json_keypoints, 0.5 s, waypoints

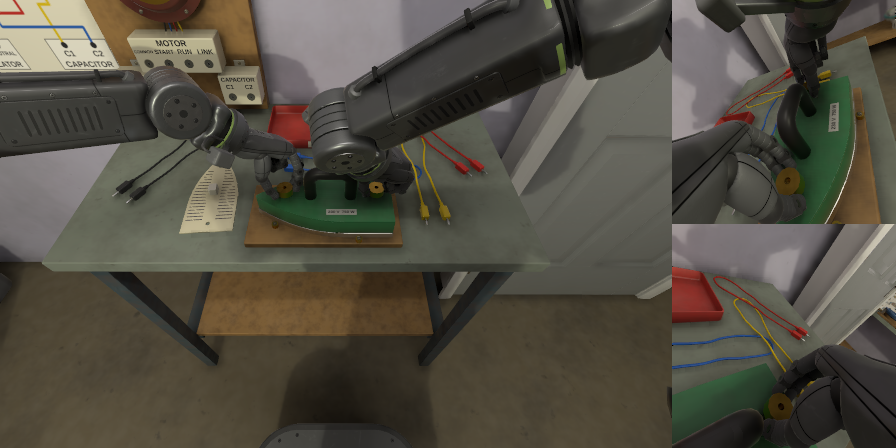R 497 -67 75, 15 9 -99, 50 -86 0, 23, tips 13 20 105, 20 56 106, 5 57 105, -8 34 56, -18 33 50. L 496 87 75, -13 -11 -98, -61 79 0, 23, tips 12 -21 105, 21 -57 106, 5 -57 106, -8 -33 55, -18 -33 50. Base. Head 0 52. Camera 129 1 453, 61 0 -79, 0 -100 0
{"right": {"points": [479.8, -77.8, 193.4, 486.6, -48.5, 75.2, 508.4, -86.0, 75.1], "thumb": [12.9, 20.4, 104.6], "index": [19.6, 55.8, 105.7], "middle": [5.0, 56.9, 105.2], "ring": [-8.0, 33.9, 55.8], "little": [-18.1, 32.9, 49.6]}, "left": {"points": [512.4, 99.7, 193.6, 483.1, 103.5, 75.4, 509.5, 69.6, 75.5], "thumb": [12.5, -21.2, 104.7], "index": [20.5, -56.5, 105.9], "middle": [5.3, -57.0, 106.0], "ring": [-8.1, -33.3, 54.9], "little": [-18.1, -32.8, 49.7]}, "base": [0.0, 0.0, 0.000], "head": [-0.001, 0.909]}

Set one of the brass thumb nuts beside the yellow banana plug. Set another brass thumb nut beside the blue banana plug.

{"right": {"points": [481.3, -79.7, 193.8, 489.8, -56.9, 75.5, 505.3, -77.9, 75.5], "thumb": [13.3, 28.1, 103.2], "index": [19.7, 50.5, 104.7], "middle": [5.0, 52.8, 104.3], "ring": [-8.0, 33.9, 52.8], "little": [-17.6, 32.9, 47.6]}, "left": {"points": [511.0, 101.5, 193.6, 487.0, 96.0, 75.4, 505.6, 77.0, 75.5], "thumb": [13.4, -29.2, 102.9], "index": [19.6, -52.1, 104.5], "middle": [5.4, -52.6, 104.2], "ring": [-8.1, -33.3, 52.9], "little": [-17.1, -32.8, 47.7]}, "base": [0.1, 0.1, 0.001], "head": [-0.004, 0.907]}
